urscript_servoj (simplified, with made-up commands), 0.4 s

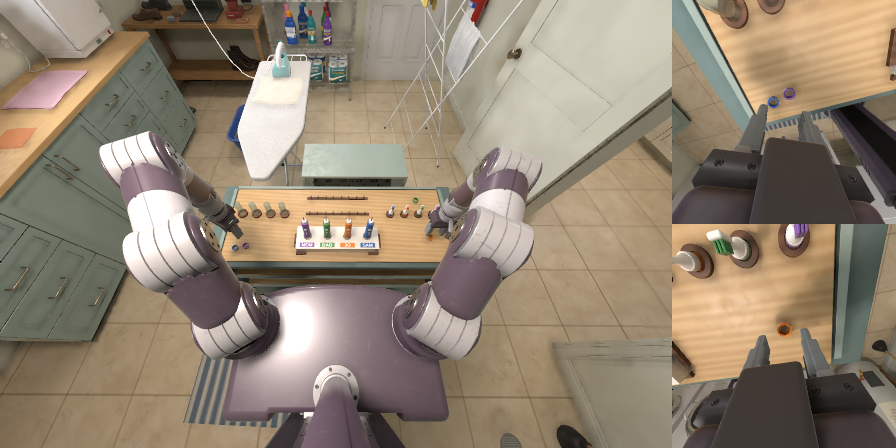R joints 29 49 28 81 1 22 -29, 426 -392 67, 0 0 -100, -1 -100 0, 46. L joints 30 33 34 89 1 24 -59, 394 379 128, -1 -1 -100, -47 -88 1, 46. Torso joints 849. Base. Head 0 60. Camera 10 0 858, 50 0 -87, 0 -100 0
right: servoj([0.5119, 0.8524, 0.4938, 1.4077, 0.0134, 0.3838, -0.5134])
right: rq_move(130)
left: servoj([0.5238, 0.5710, 0.5999, 1.5611, 0.0134, 0.4181, -1.0288])
left: rq_move(131)
set_torso([0.849])
set_base([0.000, 0.000, 0.0000])
set_head([0.0007, 1.0508])

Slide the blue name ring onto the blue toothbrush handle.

right: servoj([0.5117, 0.8526, 0.4937, 1.4075, 0.0125, 0.3839, -0.5124])
left: servoj([0.6072, 0.6765, 0.6251, 1.4953, 0.0156, 0.3487, -1.3667])
set_base([0.000, 0.000, 0.0001])
